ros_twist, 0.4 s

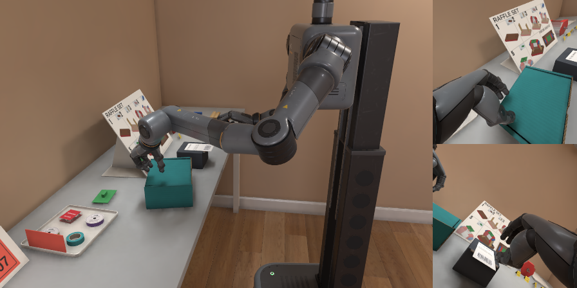R 374 -176 150, 73 -10 -68, 67 -9 73, 29, tips 17 24 124, 26 69 124, 6 69 124, -13 40 66. L 589 139 136, -23 -28 -93, -87 48 7, 38, tips 17 -18 124, 26 -72 125, 6 -72 125, -13 -40 66. Base. Camera 328 1170 622, 5 -93 -36, -100 -5 -2

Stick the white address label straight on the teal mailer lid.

right_twist: {linear: {x: 0.000, y: 0.000, z: 0.000}, angular: {x: 0.00, y: 0.00, z: 0.00}}
right_gripper: {position: 0.029}
right_thumb: {thumb_x: 0.000, thumb_y: 0.000, thumb_z: 0.000}
right_index: {index_x: 0.000, index_y: 0.000, index_z: 0.000}
right_middle: {middle_x: 0.000, middle_y: 0.000, middle_z: 0.000}
right_ring: {ring_x: 0.000, ring_y: 0.000, ring_z: 0.000}
left_twist: {linear: {x: -0.008, y: -0.020, z: 0.025}, angular: {x: 0.20, y: -0.57, z: -0.95}}
left_gripper: {position: 0.018}
left_thumb: {thumb_x: 0.000, thumb_y: -0.013, thumb_z: 0.001}
left_index: {index_x: -0.003, index_y: 0.021, index_z: 0.001}
left_middle: {middle_x: 0.000, middle_y: 0.022, middle_z: 0.001}
left_ring: {ring_x: 0.000, ring_y: 0.000, ring_z: 0.000}
cmd_vel: {linear: {x: 0.000, y: 0.000}, angular: {z: 0.000}}
